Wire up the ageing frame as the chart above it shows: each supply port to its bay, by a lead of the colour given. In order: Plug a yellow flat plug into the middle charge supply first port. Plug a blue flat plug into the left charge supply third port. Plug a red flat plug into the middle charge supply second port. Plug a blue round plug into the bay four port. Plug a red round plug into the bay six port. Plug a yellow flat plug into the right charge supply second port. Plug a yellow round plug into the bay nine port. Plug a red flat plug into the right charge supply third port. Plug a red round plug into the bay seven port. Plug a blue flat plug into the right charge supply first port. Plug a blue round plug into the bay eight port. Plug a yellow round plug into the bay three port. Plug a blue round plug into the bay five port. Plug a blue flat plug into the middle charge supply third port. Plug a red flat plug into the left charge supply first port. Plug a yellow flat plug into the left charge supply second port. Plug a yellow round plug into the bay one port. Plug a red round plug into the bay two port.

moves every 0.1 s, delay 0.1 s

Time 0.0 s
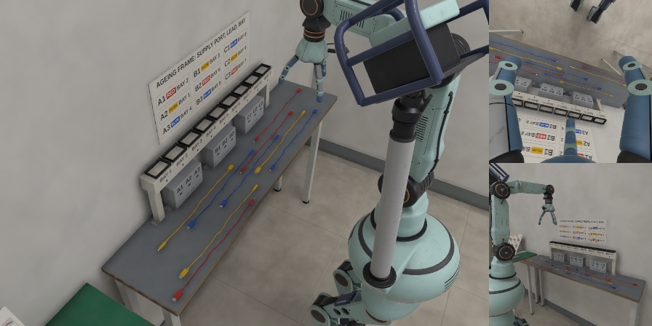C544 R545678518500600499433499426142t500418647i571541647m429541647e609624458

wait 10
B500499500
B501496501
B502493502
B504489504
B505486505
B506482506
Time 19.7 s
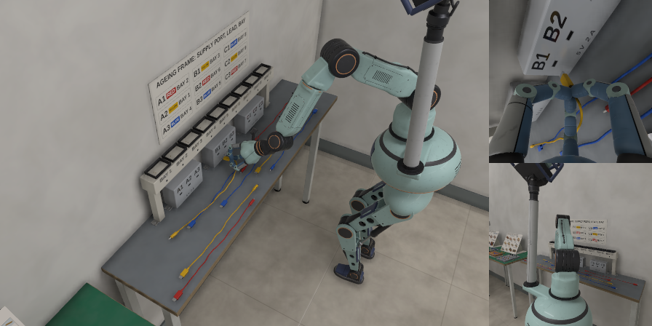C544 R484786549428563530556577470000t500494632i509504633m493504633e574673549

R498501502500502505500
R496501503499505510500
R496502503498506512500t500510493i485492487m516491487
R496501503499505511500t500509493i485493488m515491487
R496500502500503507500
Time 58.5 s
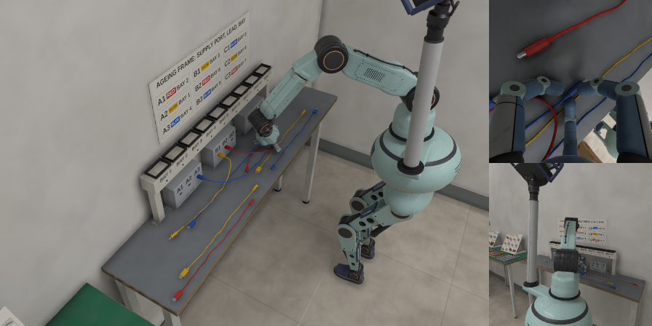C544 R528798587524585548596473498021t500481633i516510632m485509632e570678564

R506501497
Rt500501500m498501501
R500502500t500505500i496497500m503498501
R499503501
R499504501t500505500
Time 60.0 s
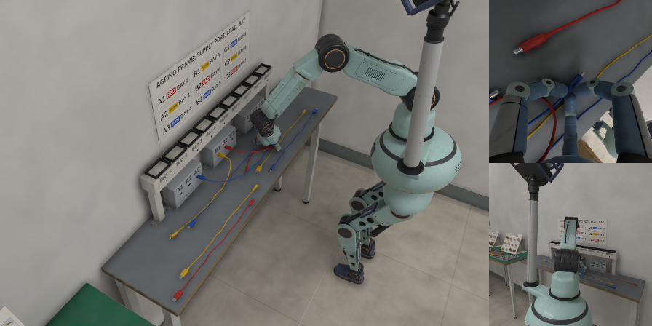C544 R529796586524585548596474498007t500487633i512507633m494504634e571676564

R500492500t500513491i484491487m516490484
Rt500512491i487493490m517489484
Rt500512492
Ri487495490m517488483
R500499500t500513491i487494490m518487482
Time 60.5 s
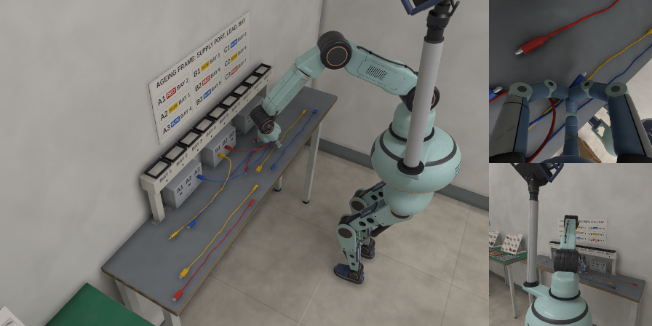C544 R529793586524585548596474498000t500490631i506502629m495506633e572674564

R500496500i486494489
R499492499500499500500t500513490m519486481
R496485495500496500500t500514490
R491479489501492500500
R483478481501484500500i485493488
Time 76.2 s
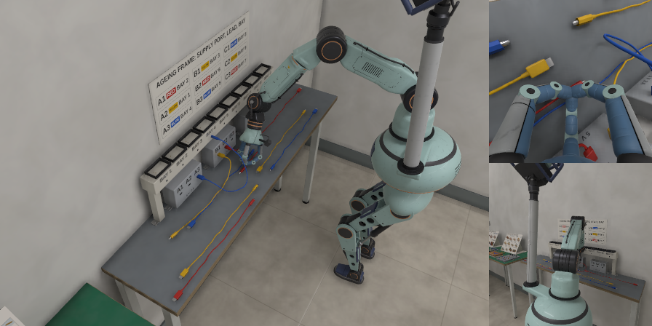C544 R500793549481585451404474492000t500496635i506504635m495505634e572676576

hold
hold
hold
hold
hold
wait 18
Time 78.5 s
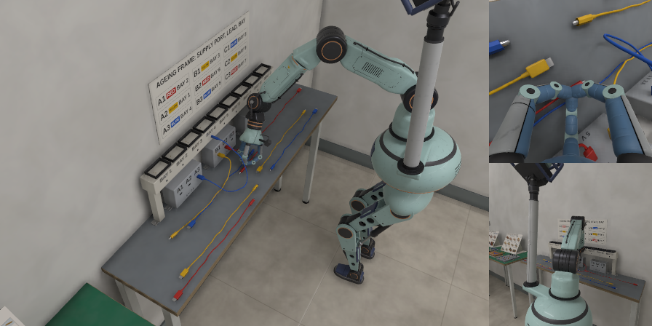C544 R500793549481585451404474492000t500496635i506504635m495505634e572676576

hold
hold
hold
hold
hold
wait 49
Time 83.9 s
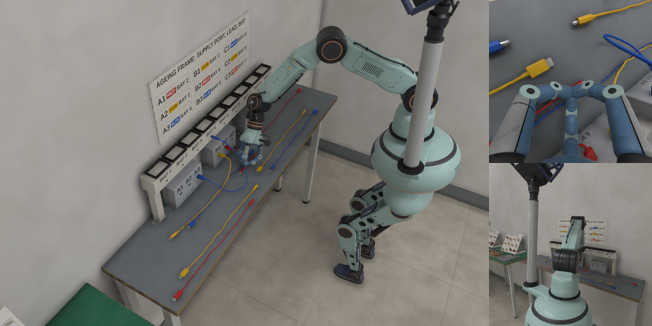C544 R500793549481585451404474492000t500496635i506504635m495505634e572676576

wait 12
R499500500500510500500i478486477
R498500501500519500500t500513488i482489482m515489484
R498499501500515501500t500499495i496497492m503496493
Rt500489498i508504497m492503498
Rt500488498i510505498m489505499
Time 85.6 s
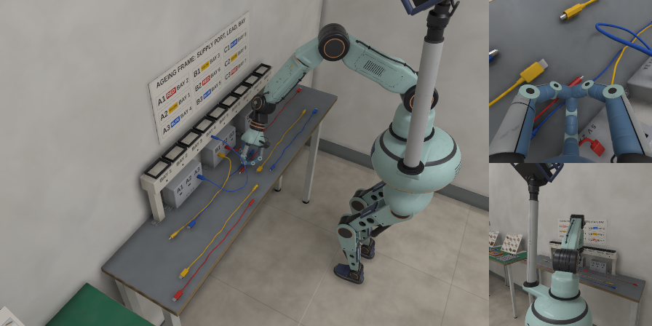C544 R499793549472585455404474509000t500495634i506504634m495505633e573673575

Rt500489500
hold
Rm498501501
hold
hold
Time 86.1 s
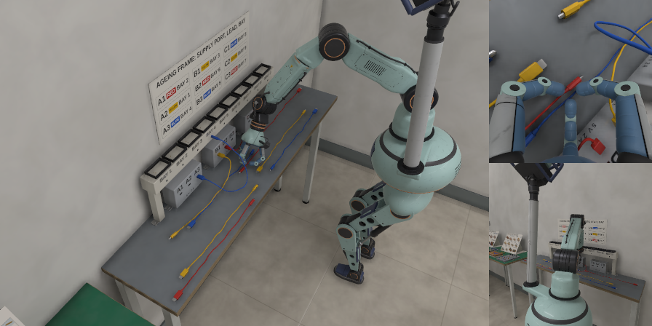C544 R499793549472585455404473510020t500482632i516509633m484509633e573673575

R498505498500494500500t500501500
R497510496500489499500t500504499i496498498m504497498
R497511496t500503500i498499500m502498500
R498508498500498500500t500504499i494497497m506497497
R499506499t500499501i500500501m500501501
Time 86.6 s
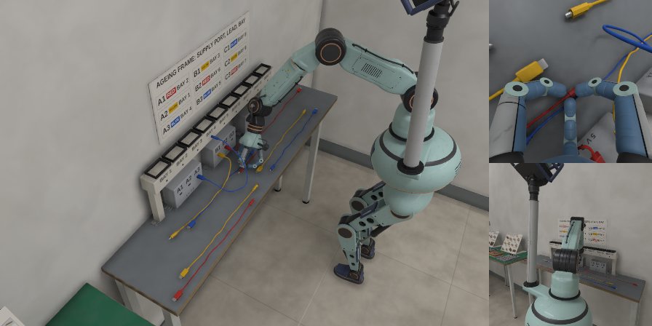C544 R498797548477585453403474500014t500485632i513507632m487507632e571678575

R500505500t500503499i496498498m504498498
R500504500t500499501i502501502m498501503
R499504500t500504501i497498501m501499503
R499504499t500504501m500499504
R500506499i496498500m500499503
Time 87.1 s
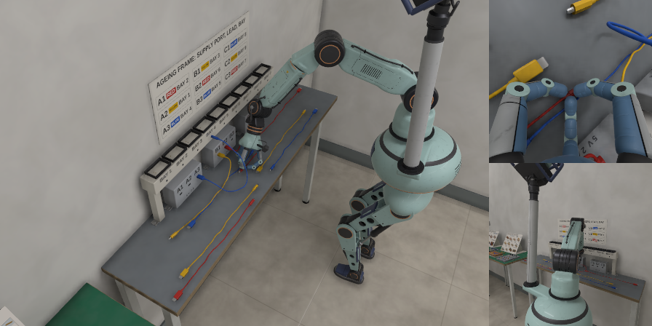C544 R498798548476585453404473500006t500488633i511506632m492505629e570679575

Rt500505500i496498500m501499503
R501507498t500505500i495498500
Rt500505500i498499500m500499504
R501506498t500500499i500501500m500498504
R501503498
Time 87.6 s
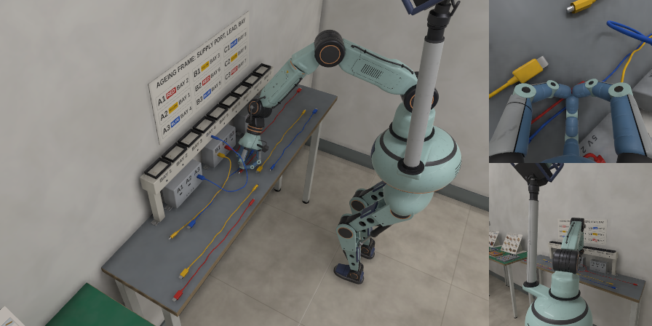C544 R498798548476585453404473500002t500492634i510506633m496505629e570679575

R501500498m500497503
R500496498t500502499i499500499m496500502
R500492498t500508495i492495494m503497497
R500489499t500513491i485491488m510493490
R500489500t500515488i482490484m515490485
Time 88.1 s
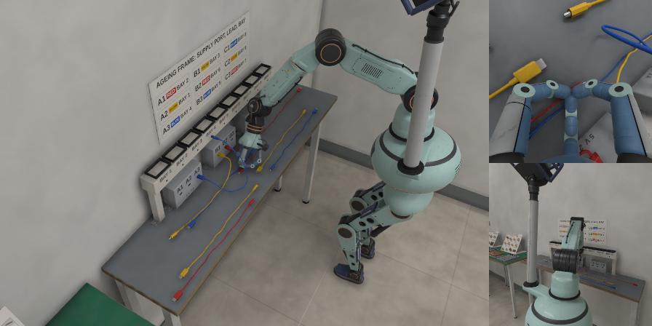C544 R498795548477585453404474500000t500493632i508504631m496505631e571676575

R500493501i484491486m515489485
hold
Rt500513491
R500500500
hold
R500501500
R498505500500506500500t500507493i489494490m510491490
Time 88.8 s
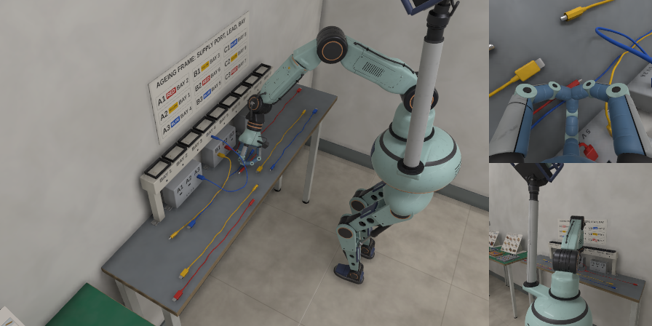C544 R498793548477585453403474500000t500495631i507504631m496505631e572675575

R495509500500511500500t500498499i498499498m500497498
R496510500500508500500t500492501i504502501m493501501
R499509500t500492502i505503502m492502502
R500506500
R500504500t500494500i505504501m494503501
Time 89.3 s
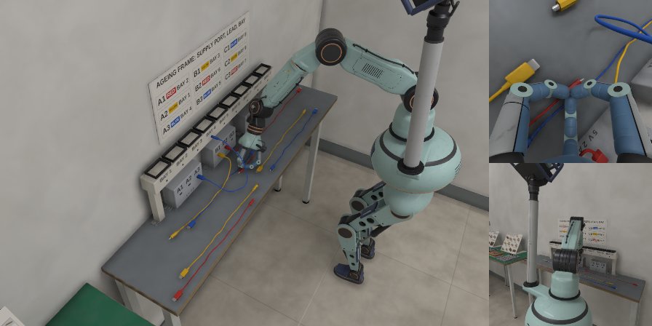C544 R496798548472585455404474510008t500488632i510506632m490506631e571678574

R499502501t500496500
R498500501t500495500i505503500m495503501
R498499501t500496500m493504501
R498499501t500495500i505502500m492505501
R497499502t500496500i504502500m491505501
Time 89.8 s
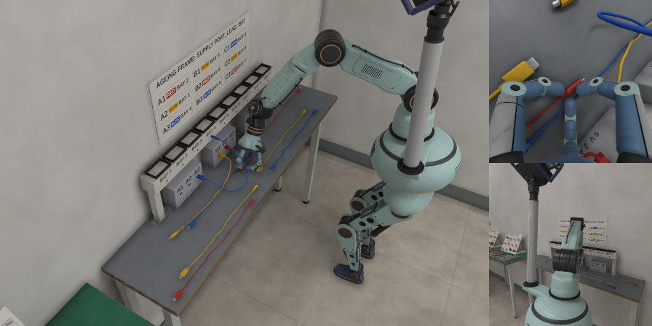C544 R496798548472585455404474510021t500481633i516509632m484509632e570678575

R497500502t500495500i505503500m491505501
R497500502t500495500i504503500m491505501
R498500502t500495500i505503500m491505501
R498500502t500495500i504503500m491505501
R497499501
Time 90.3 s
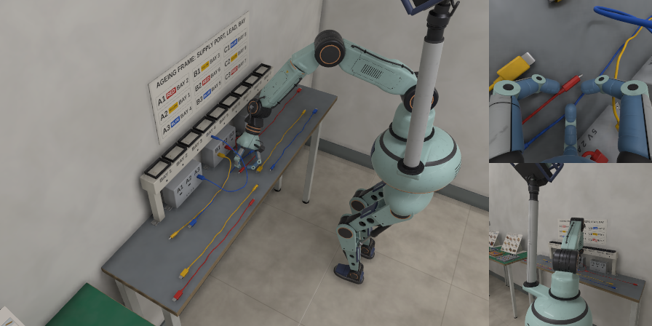C544 R494798549472585456404474510039t500473632i523513632m475515632e570679575

R498498501i502501500
R499498500t500501500i499499500m501499501
R501495500t500504499i497498499m504498499
R502492499t500506500i496498500m506496500
R503492498i496498500
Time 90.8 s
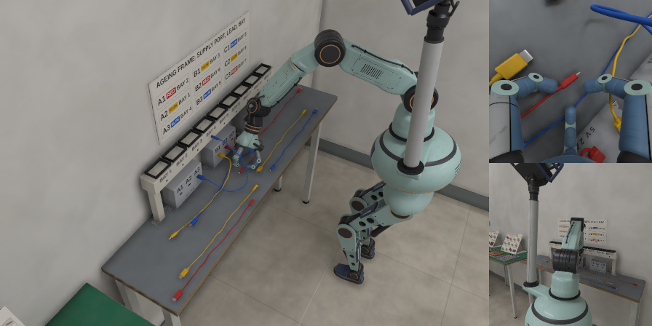C544 R494796549472585455404474510041t500473632i523513632m473516632e571677575

R505494497t500503501i496498501m508495501
R505497497t500502500i496498500m509495500
R504498497t500502500i496497500m505498500
R503499498t500503500m505498500
Rt500503500m502499500
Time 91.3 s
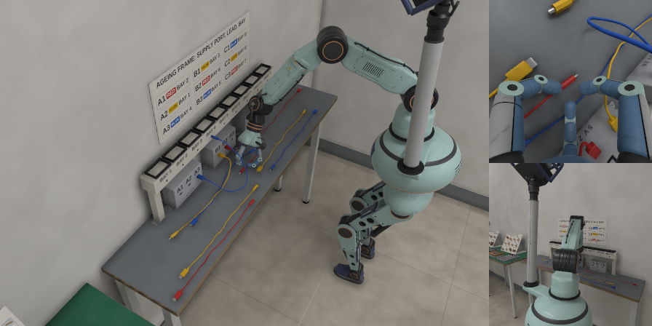C544 R496794548472585455404474511026t500478632i517510632m482510633e572674574

Rt500500499i498499499m502499499
Rt500504497i493496496m508495495
Rt500501499i498499499m503498498
Rt500504498i495497497m506496497
Rt500500502i503502503m496502503
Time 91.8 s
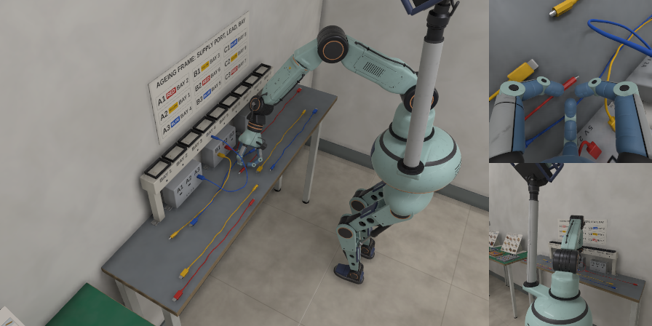C544 R496794548472585455404474510015t500482631i513507630m488507630e572674574

hold
hold
Ri502501501
hold
R500501500500499500500
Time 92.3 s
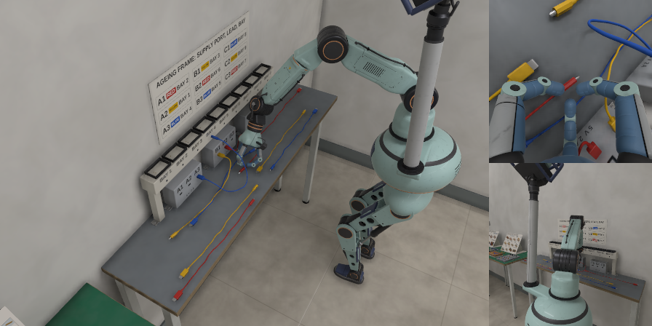C544 R496794548472585455404474510020t500482633i515509633m484509633e572674574

R501505500500497500500
R502509500500496500500
R501509500
R500509500
R500507500
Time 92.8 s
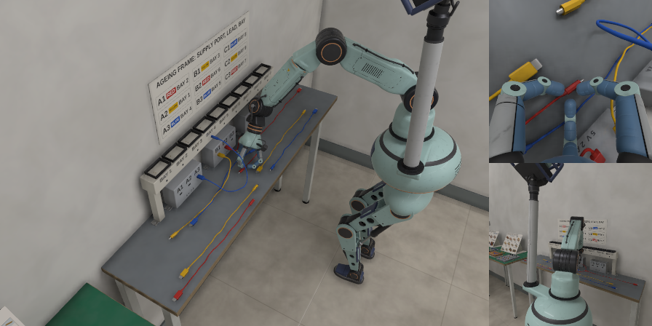C544 R497797548474585454404474506021t500482633i516509633m484509633e571678575

R500505500t500505500i495497500m505498500
R500504500
R500505500t500505500
R499505500t500504500i495497499m504497499
R499505500t500504501i499500500m504497500
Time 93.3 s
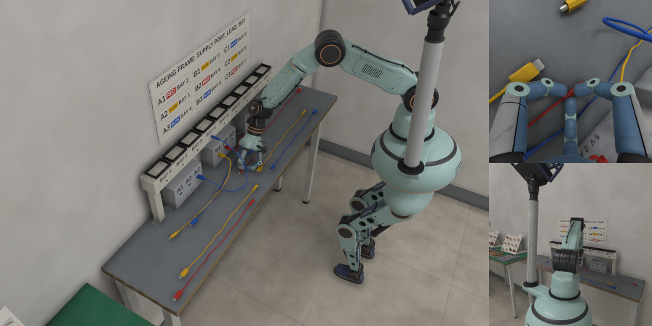C544 R497799548474585454404474507011t500487632i512507633m488507633e570679575

Rt500504501m500499500
R500503499t500504500
R500500499t500501498i496499498m503498498
R500497499t500502497i494497496m506496496
R500493499t500503498m507496496
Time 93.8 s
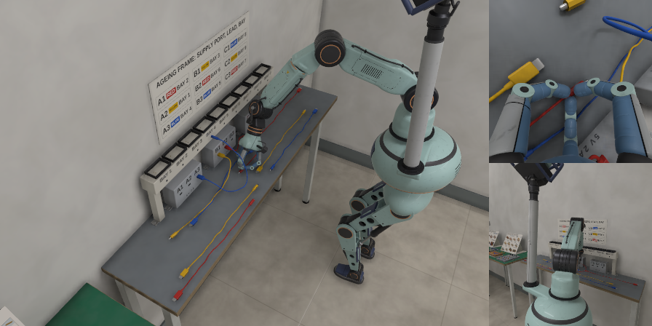C544 R497798548474585454404474507008t500490633i511507632m489506633e570678575

R500489500t500504498i496498498
R500488500i497498499
R500490500t500505497i497498499m506495496
R500494500i496498498m507495494
Rt500506496i496498498m508494494
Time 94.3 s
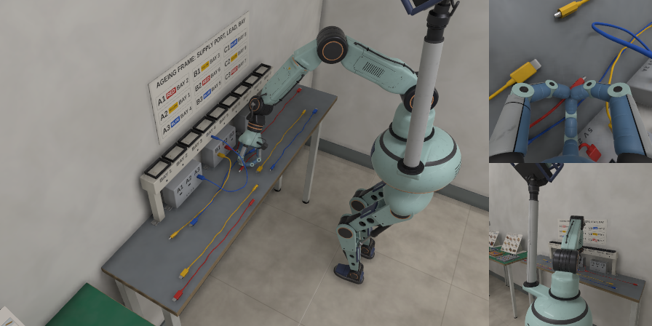C544 R497793548474585454404474507002t500491632i507504629m492506633e572674575

Ri496497497m509493493
Rt500507495i495497497
R500498501t500508495i494497496m510492492
R501490503
R503481506499501501500t500509494i493496495m511492491
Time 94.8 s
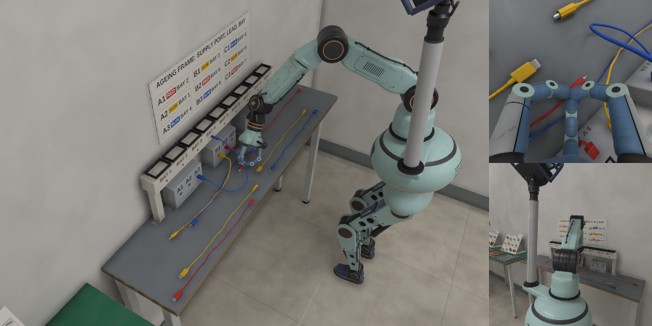C544 R497792548474585454404474507001t500491633i506504629m492506633e573673575

R505472510497504502500t500510493i492495494m512491489
R507469512495510503500
R510474511492517506500t500511492i491494493m514490488
R513482510489522508500
R513486510490523509500
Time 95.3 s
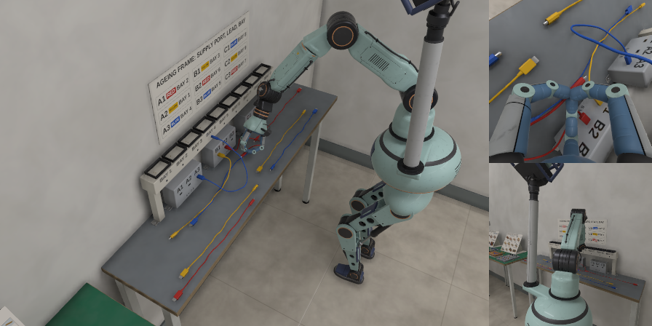C544 R500778553458578453409468528001t500492633i506504630m492507633e582660579

R512487510492524510500
R512488510494526509500
R512488510495527508500t500512491i489493491m515489486
R512487509497527506500t500513490i487492489m517488484
R511486510499527503500t500514489i486492488m518487483
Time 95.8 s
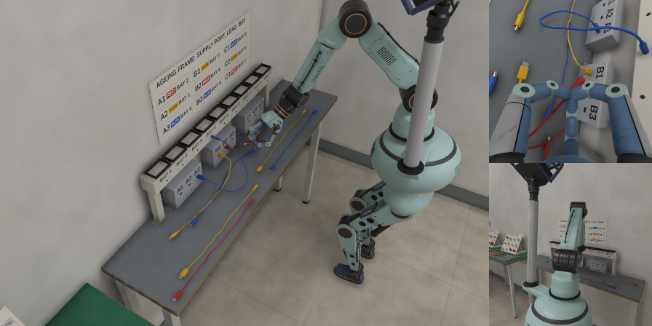C544 R506770559428563472439462570000t500492633i506504630m493507633e590650576

R510486510500526500500t500515489m518487482
R510486509501526498500t500515488i485491487m519487481
R510485509500527496500
R510486509499527493500t500515488
R509486508499526492500
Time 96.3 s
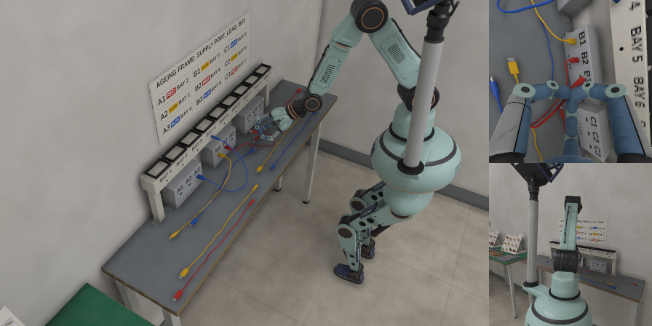C544 R513763566425566510478462590000t500492633i505504630m493507633e599642567

R506487508498524491500
R497488512497521492500m519486481
R486490515497517493500
R474494519498511495500t500514489i486492488m518487483
R467498520t500511492i490494492m514489487
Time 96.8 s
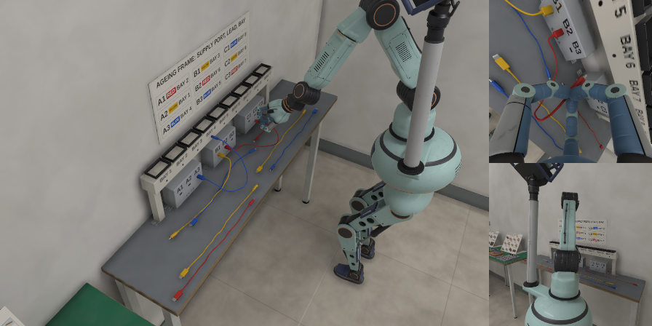C544 R512757574444577532508467594000t500492633i505504630m493507634e600641566

R470499518499501500500
R478499513t500513490i488493490m516488485
R488498507
Rt500512492i490494492m514489487
hold
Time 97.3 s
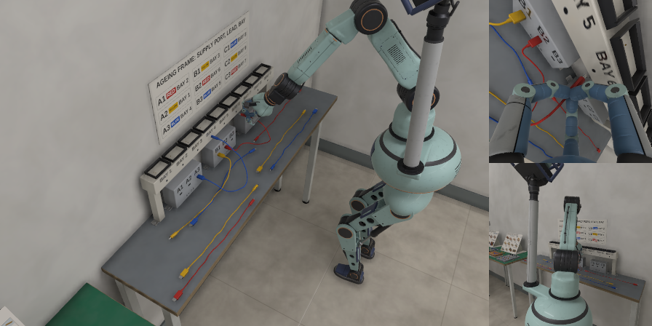C544 R500757581446578532510468594000t500492633i505504630m493507634e595645568

hold
Rt500512491
R500500500500501500500i489493491m515489486
R497499502500503500500
R493498504500505499500
